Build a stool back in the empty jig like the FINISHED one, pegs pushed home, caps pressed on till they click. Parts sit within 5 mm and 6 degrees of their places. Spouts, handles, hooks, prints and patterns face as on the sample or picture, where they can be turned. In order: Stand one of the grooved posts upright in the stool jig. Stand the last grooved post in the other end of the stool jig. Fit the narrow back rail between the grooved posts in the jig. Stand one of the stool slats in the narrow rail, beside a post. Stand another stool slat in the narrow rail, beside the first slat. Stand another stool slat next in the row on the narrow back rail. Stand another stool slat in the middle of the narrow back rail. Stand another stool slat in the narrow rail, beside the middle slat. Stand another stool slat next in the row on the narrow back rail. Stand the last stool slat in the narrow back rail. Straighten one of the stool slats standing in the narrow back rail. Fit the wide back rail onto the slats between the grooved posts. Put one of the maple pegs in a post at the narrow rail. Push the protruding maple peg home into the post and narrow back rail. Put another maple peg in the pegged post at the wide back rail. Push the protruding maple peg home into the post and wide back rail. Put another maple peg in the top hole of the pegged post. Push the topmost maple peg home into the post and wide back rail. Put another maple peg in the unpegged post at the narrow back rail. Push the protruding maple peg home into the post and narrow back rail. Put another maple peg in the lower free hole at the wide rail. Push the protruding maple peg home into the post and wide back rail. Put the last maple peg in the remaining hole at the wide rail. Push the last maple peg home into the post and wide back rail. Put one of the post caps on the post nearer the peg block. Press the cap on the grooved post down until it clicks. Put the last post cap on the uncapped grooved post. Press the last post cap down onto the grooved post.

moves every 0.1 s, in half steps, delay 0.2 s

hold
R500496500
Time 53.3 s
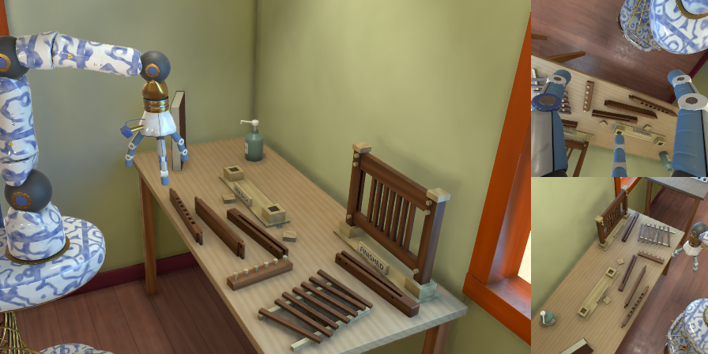C526 R443648560500600500469500595142t500418647i571541647m429541647e361583556

R500490500
R500490500
R500494500
hold
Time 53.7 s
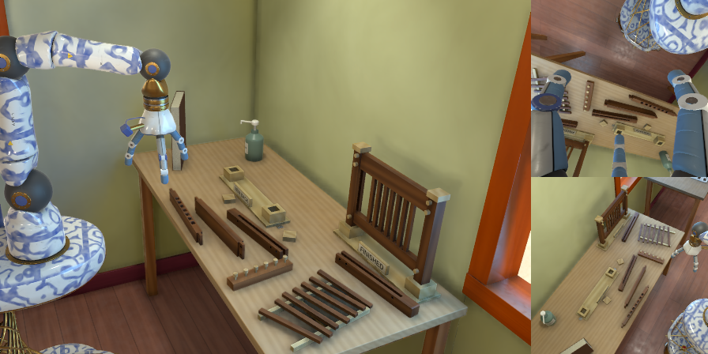C526 R443647560501600500469500595142t500418647i571541647m429541647e361583556

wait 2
R500496500
R500488500e500488500
R500478500e500474500
R500466500e500464500
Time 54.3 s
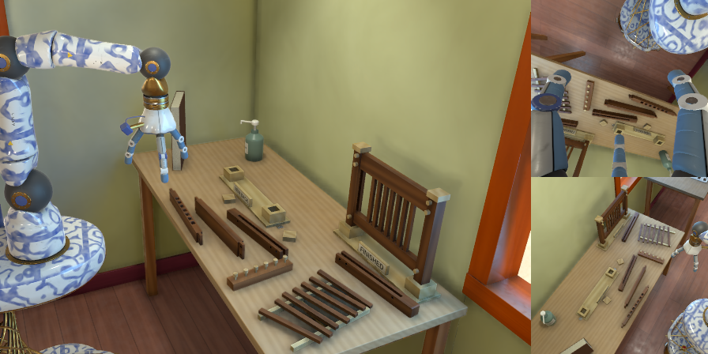C526 R443646560501600500469500595142t500418647i571541647m429541647e361583556

R500456500e500460500
R500448500e500458500
R500450500e500458500
R501456498e500458500
